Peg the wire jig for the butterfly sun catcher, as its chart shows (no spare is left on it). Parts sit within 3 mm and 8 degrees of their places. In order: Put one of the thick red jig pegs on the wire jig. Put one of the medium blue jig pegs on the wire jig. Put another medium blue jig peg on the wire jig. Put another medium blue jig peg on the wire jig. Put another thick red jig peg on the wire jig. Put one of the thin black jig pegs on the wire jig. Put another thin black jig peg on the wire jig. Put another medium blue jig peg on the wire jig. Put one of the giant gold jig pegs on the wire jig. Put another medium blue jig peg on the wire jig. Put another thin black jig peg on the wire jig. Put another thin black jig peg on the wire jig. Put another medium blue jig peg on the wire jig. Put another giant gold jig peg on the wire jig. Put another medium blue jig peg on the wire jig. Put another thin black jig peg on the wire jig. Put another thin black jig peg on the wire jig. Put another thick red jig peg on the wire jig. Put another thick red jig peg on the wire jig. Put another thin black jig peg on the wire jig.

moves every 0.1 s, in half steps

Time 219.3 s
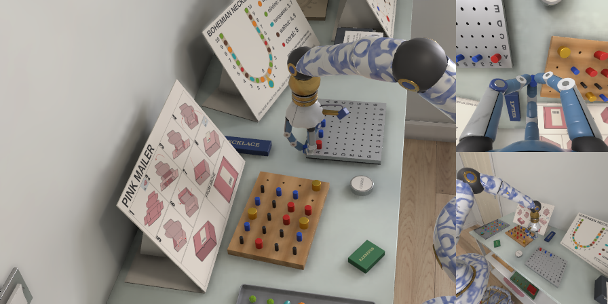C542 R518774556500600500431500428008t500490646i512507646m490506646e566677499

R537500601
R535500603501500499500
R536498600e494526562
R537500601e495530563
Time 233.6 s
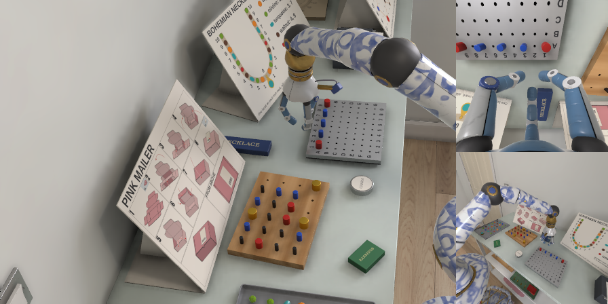C542 R516777579500600500431500428027t500478646i519511647m482511647e559688515

R444498410
R444500410
R445500412e486504448
R445500412e487508450
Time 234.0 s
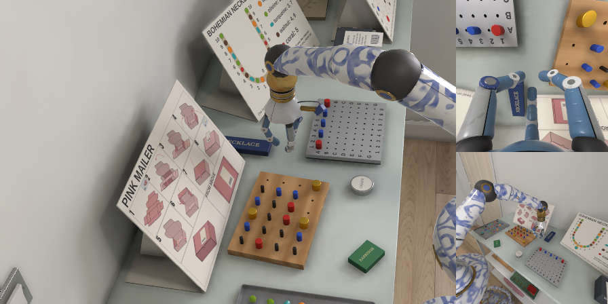C542 R504777559500600500431500428027t500478646i519511647m482511647e557687503

R445502412e490508456
R449504416e491510460
R453508424e489514464
R462518440
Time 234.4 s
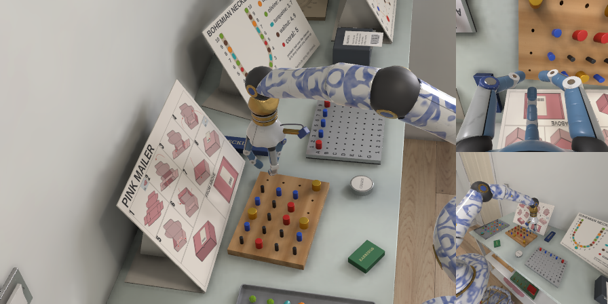C542 R493778541501600500431501428027t500478646i519511647m482511647e555690494

R473524457
R486524478
R496520493
hold
